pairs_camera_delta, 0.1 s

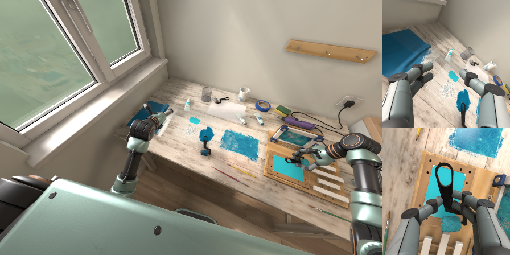R 544 177 654, -27 49 83, 12 -84 53, 13, tips 0 -13 145, 12 17 145, -12 17 146. L -142 -79 686, 15 -38 91, 89 -35 -30, 50, tips 0 34 145, 12 -33 146, -12 -33 147. Base. Head 14 52. Camera 726, 0 -61 -79

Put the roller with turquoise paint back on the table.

R: position x=-16 y=+13 z=-6 rotation rx=+4.9 ry=-10.2 rz=-18.7 grip=-13 thumb thumb_x=+0 thumb_y=+29 thumb_z=-17 index index_x=+0 index_y=-25 index_z=-12 middle middle_x=+0 middle_y=-22 middle_z=-9 | L: position x=+0 y=+0 z=+0 grip=+1 thumb thumb_x=+0 thumb_y=+1 thumb_z=+0 index index_x=+0 index_y=-1 index_z=+0 middle middle_x=+0 middle_y=+0 middle_z=+0 | base forward=+0 left=+0 turn_left=+0.0
